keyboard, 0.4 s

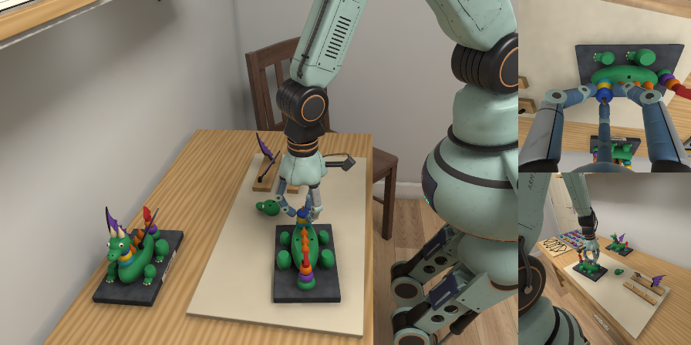R 49 568 725, -1 100 1, -55 0 -83, 28, tips 0 -22 146, 18 11 146, -20 11 146. Base. Camera 684, -4 54 84, 100 8 0

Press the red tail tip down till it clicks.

> r11 s1 e1 z5 thumb 0 -2 0 index 2 1 0
